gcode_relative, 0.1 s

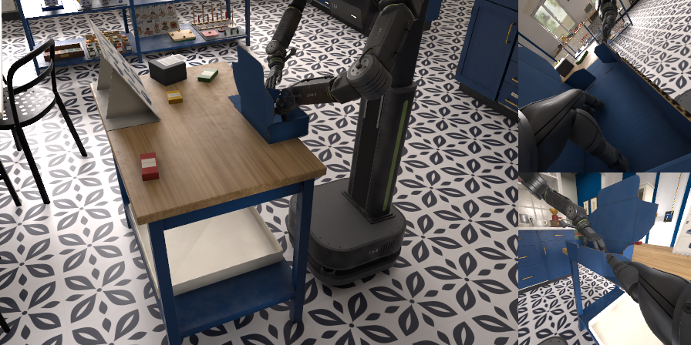R 239 -191 799, -19 67 -71, 86 46 20, 22, tips 47 87 63, 22 118 85, 4 126 90, -15 122 82, -33 102 74. L 378 32 792, 3 -3 -100, -16 99 -3, 81, tips 12 11 103, 18 -89 104, 4 -91 105, -11 -90 102, -24 -88 86. Base. Camera 1031 1338 1651, -33 -74 -59, -91 41 0

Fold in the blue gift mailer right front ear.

T1 G91 G1 X6.1 Y7.9 Z3.5 A1.3 B2.4 C3.0 S21.9
T2 G91 G1 X0.3 Y-0.3 Z-0.2 A0.0 B0.0 C0.0 S73.4
